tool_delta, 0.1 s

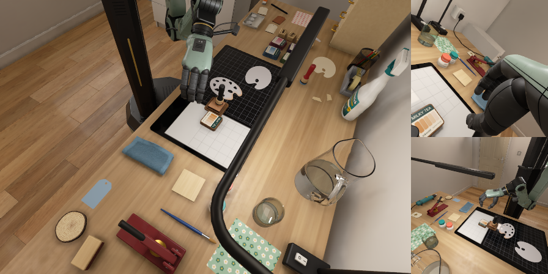R 9 493 461, -7 96 -28, -16 -29 -94, 40, tips 20 27 149, 27 86 150, 5 86 150, -16 86 145. Camera 641, 6 85 52, 100 -6 0

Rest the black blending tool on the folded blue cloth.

R533468482508504491501t500500500i500500500m500500500
